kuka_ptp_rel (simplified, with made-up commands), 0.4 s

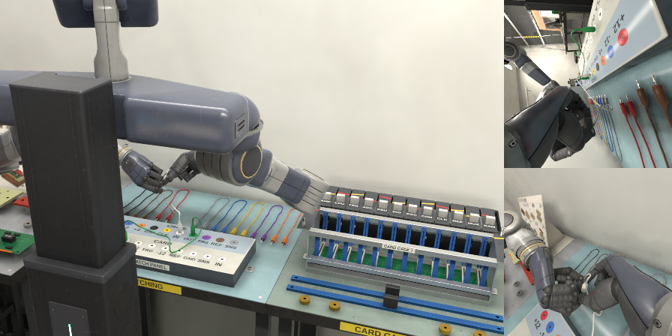R joints 19 58 -78 79 79 -46 42, 480 137 128, -43 64 -64, 89 44 -16, 12, tips 15 28 125, 15 66 126, 6 44 75, -10 41 66, -21 39 59. L joints 62 63 -93 81 125 -73 -153, 471 143 99, 49 -62 -61, 79 62 0, 0, tips 18 -38 106, 19 -52 108, 6 -45 63, -10 -43 56, -22 -42 51. Torso joints 560. Base. Camera -829 -551 787, 88 28 -39, 31 -95 1

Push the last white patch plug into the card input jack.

R: GRIP(3.8)
R: SET_thumb({thumb_x -0.7, thumb_y 6.2, thumb_z 0.1})
R: SET_index({index_x 0.8, index_y -4.8, index_z -0.9})
